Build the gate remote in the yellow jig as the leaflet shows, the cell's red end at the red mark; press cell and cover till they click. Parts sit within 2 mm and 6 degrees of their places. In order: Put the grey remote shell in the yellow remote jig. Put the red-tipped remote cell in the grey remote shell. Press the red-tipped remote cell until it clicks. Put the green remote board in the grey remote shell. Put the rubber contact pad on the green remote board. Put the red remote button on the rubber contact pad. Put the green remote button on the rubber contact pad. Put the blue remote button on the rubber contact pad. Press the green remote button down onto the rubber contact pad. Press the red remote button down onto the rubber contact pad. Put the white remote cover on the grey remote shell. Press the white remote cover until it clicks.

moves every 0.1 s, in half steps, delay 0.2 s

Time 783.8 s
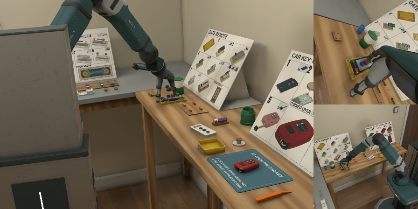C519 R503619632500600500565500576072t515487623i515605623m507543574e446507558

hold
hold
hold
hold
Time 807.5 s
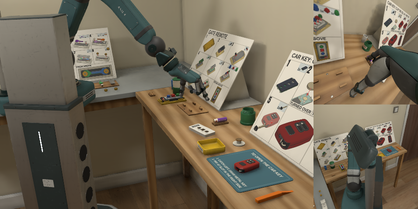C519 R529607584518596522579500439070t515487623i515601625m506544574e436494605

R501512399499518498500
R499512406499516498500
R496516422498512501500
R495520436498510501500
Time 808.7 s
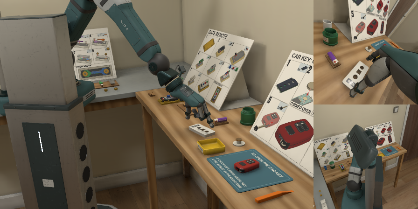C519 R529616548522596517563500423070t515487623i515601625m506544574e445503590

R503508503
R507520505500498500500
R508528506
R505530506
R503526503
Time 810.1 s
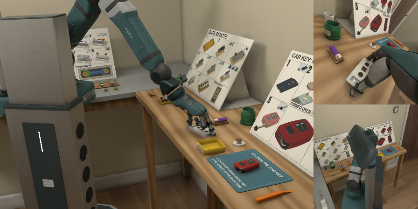C519 R531625550522596518564499423069t516489623i515601625m506544574e449507588

hold
Rt499509502i500491501m500500497
Rm500500497
Rm500500497
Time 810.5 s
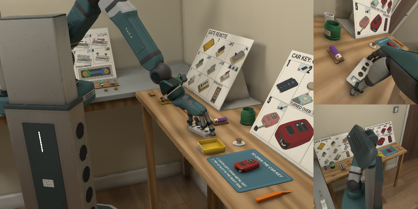C519 R531625550522596518564500423067t515490624i515600625m506544572e449507588

hold
Rt500508502i500492502m500500497
R500500500t500507502i500493502m500500497
R500490500m500500497
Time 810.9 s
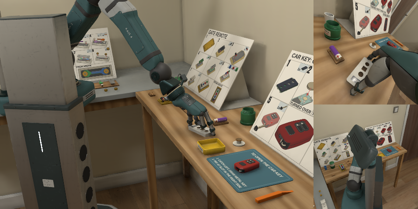C519 R531625550522596518564500423066t515490624i515599625m506544568e449507588

R500478500t500508502i500492502
R500466500
R500464500i500491501m500501499
R500476500
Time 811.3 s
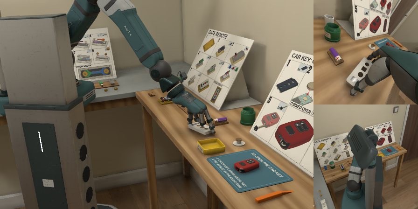C519 R530621550522596518564500423066t515491624i515599626m506544565e448506589

hold
hold
hold
R500486500
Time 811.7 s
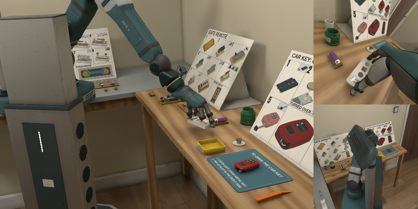C519 R530617550522596518564500423067t515490624i515598625m506545564e446504590

R500472500
R500470500
R500476500
R502484499
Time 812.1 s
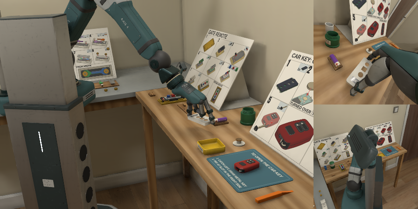C519 R530613550522596518564500423067t515490624i515598625m506545564e443502592

hold
hold
hold
B498500501
B491500506
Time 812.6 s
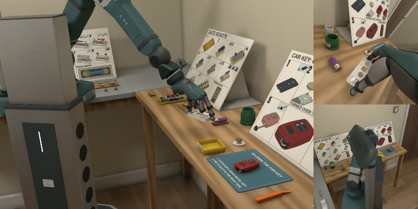C519 R531611549522596518564500423067t515490624i515598625m506545564e443501592

R500500500 B482500514
B472499522
R500500500 B463499529
R500500500 B455499534
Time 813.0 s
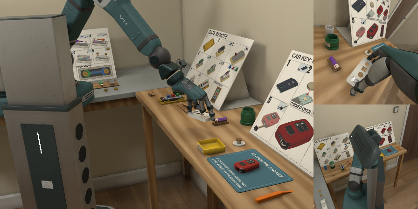C519 R531611548521596518566500425067t515490624i515598625m506545564e441501587

R500500500 B448498539
B443498545
B438497547
B435497550
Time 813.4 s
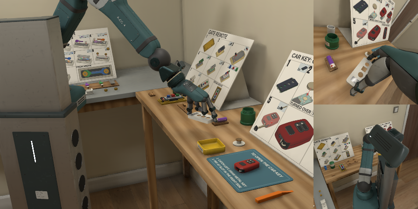C519 R531611544519596520573500432067t515490624i515598625m506545564e439501576

R501500502500498500500 B432497551
B432497551
R500500500500500500500 B433497551
B436497549
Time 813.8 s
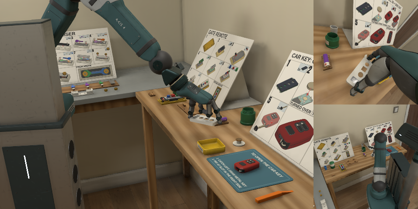C519 R534611537515596523584499446067t515490624i515598625m506545564e437501549

B439497546
B444497542
B451498537
B458498531
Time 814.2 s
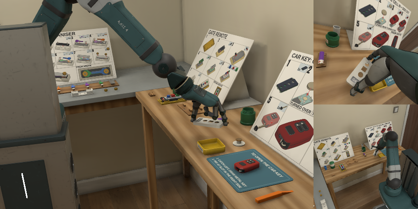C519 R536611531512596525591499459067t515490624i515598625m506545564e439501529

B466499525
B475499518
R500500500 B485499511
B494499505
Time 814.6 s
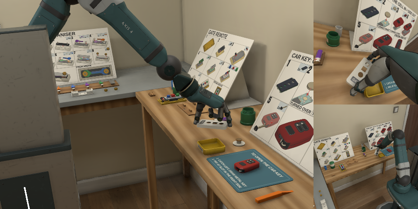C519 R538611528510596526594500467067t515490624i515598625m506545564e441501520

R500500500
hold
hold
hold
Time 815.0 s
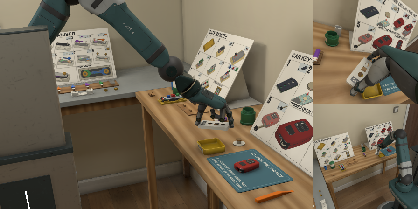C519 R539611526509596526595499468067t515490624i515598625m506545564e442501517

R501500520500496500500 B500500500
R504500541500492500500
R507500560500488500500
R507498573500486500500
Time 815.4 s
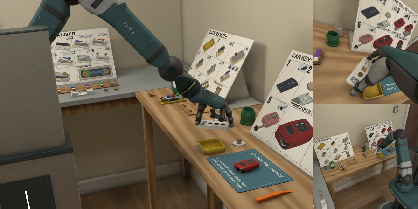C519 R539611529509596526596500470067t515490624i515598625m506545564e442501518

R503498587500484500500
R500500598501482502500
R496500603501482502500
R493498603500482500500
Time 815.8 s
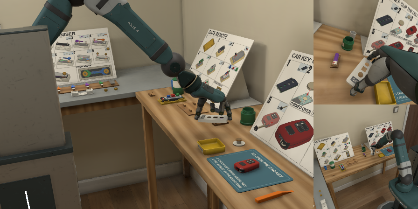C519 R540611543506596527598500480067t515490624i515598625m506545564e443502523

R488498603500482500500
R486500604500482500500
R482500605501482502500t499508502m500500499
R478498603503482500500
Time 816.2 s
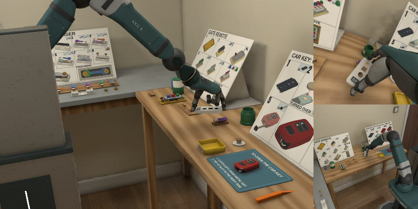C519 R538611568501596527600501495067t515490624i515598625m506545564e444505533

R472500600502482499500
R470500600500482500500
R467498600501482502500
R464500599501484502500
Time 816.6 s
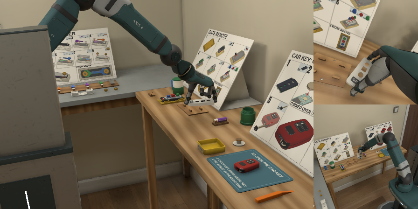C519 R533611589497596527600501509067t514490624i515598625m506545563e444507541

R461500596500484500500
R457498595500482500500
R455498592500484500500
R454500587500484500500
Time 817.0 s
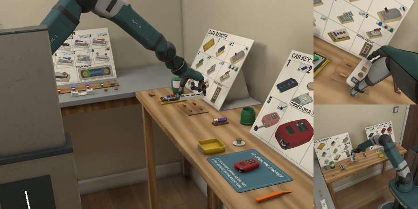C519 R527611608493596526598501520067t514490624i515598625m506545563e442509547

R454500579500486500500
R458500571501488502500
R460504561500488500500
R465508551500490500500
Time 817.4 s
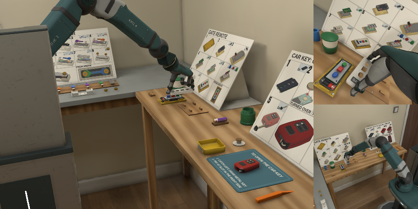C519 R516611628489596525594502533067t514490624i515598625m506545563e439512556

R473516536500494500500
R484524521502496499500t501508502i500492502
R492526512
R498522504
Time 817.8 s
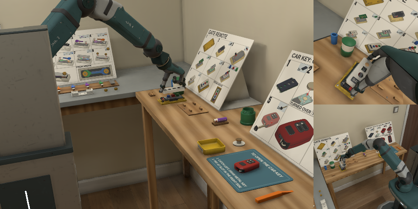C519 R510614637487596524592502540067t514490624i515598625m506545563e438514560

R500512500
hold
hold
hold
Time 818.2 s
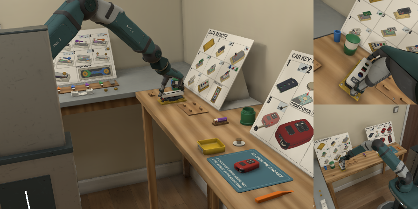C519 R509617638488596525592501540067t515490624i515598626m506545563e439516561

R498502501
R498504501500502503500
R500508500
R500510500
R500510500
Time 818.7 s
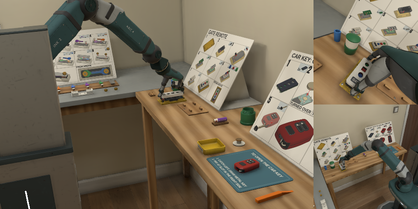C519 R509618639487596525592503539067t515490624i515598626m506545563e439516561

R500508500
hold
hold
R499502498t501506502i500494501
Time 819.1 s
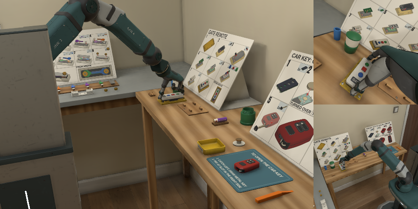C519 R509620639487596525592503539067t515490624i515598626m506545563e440517562

Rt500502501i500498501
Rt500499500i500501500
Rt499497499i500503499
Rt500497499i500503499
Ri500506498m500499505
R498500501t500501500i500507498m500498507
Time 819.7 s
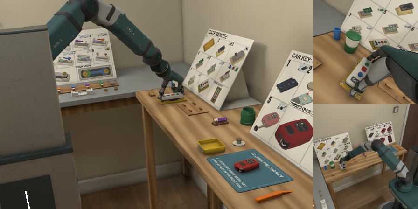C519 R509620638487596525592502539070t515488623i515600626m506545563e440517562

R500492500i500507497m500498508
R500484500i500503499m500500506
R500480500
R500482500t500511502i500489503m500501503
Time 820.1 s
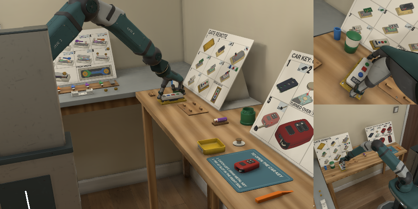C519 R509619638487596525592503539072t515488623i515606623m506543571e439516561

R500488500497494497500t500518502i500487503
R500492500495488494500i500488501
R498494501491486492500t500512500i500489500
R497496500491484492500t500504500i500491500
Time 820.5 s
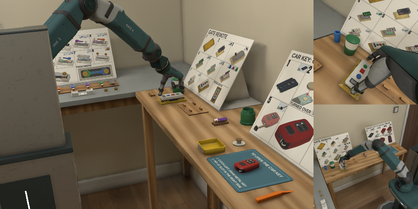C519 R509616638488597523591502542056t515500625i515596626m506544574e439515561

R497496500491484492500t500503500i500495500
R498496501492488494500t500504500i500499500
Rt500509500i500495500m500500498
R498500501499498498500t500503500i500497500m500500499
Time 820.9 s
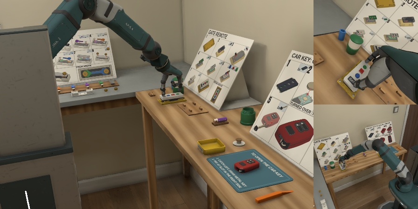C519 R509615638491598516586500551044t515507625i515587626m506544574e438515561

Rt500498500i500499500m500499500
Rt500495500i500502500m500500501
hold
hold
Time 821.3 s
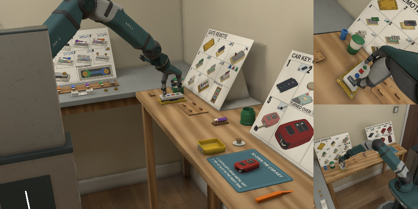C519 R509615638492599514584499554038t515511625i515584626m506544574e438515561

R499504498
R499508498
R500510500
R500510500
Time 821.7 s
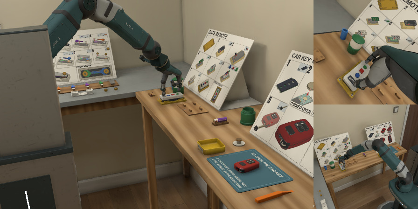C519 R508616638492599514584499554042t515508625i515586626m506544574e438515561

R500510500
R500510500
R500514500
R500520500
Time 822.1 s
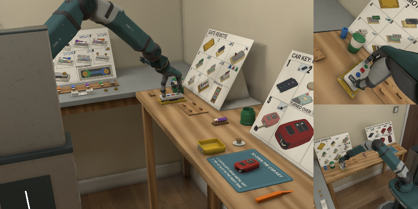C519 R509617638492599514584499554042t515507625i515586626m506544574e439516562

R499524498
R499528498
R499532498t499501500i499501500
R499534498
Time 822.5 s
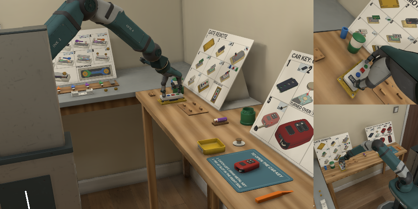C519 R509617638492599514584499553043t516507624i515585626m506544574e439516562

Ri499501499
hold
Ri500502499
R499534498
Rt499502501
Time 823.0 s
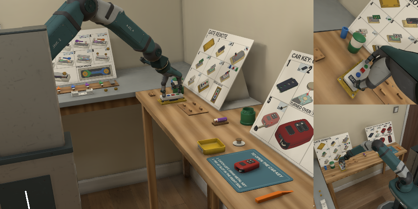C519 R509618638491599514584500554043t515507624i515586625m506544574e439517562

R499528498i500501501
R497522497
R499516496
R500510497t500502500
R500502500t500501500i500499500
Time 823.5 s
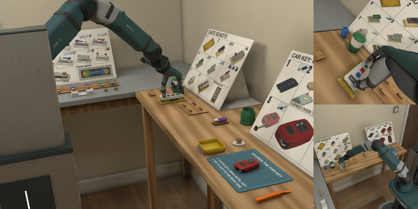C519 R509617638491599513584501554043t515508624i515587625m506544574e439517562

R500494500t500502500i500497500
R502482499t500496501i500502501
R500472497t500486500i500512500
R497462487t500480498i500519498
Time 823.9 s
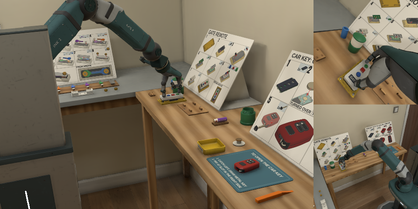C519 R508616638491599514584500554041t515509625i515586625m506544574e438515561

R496454477500502500500t500483498i500516498
R494454468
R493460467500504500500
R493468474
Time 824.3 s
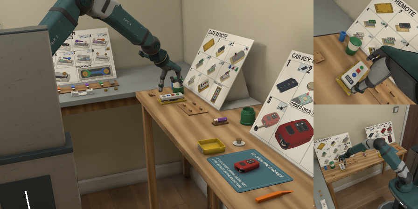C519 R508608635492599514585499553070t515490623i515605624m506544574e435509556

R496476480
R498488489
hold
R500500500
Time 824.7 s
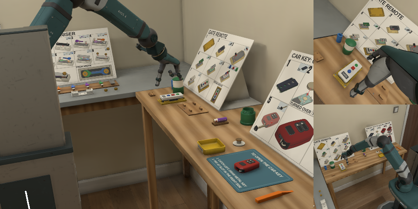C519 R507601629493599514586499551072t515488623i515605624m506544574e432504552

hold
hold
hold
hold
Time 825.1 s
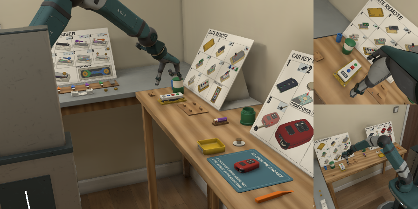C519 R507601629492599514586499551072t515488623i515605624m506544574e432504552

hold
hold
hold
hold
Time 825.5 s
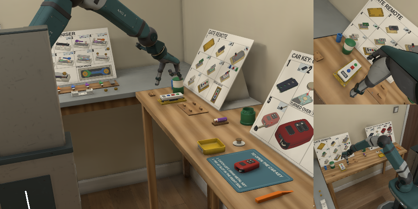C519 R507601629492599514586499551072t515488623i515605624m506544574e432504552

hold
hold
hold
hold
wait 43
done
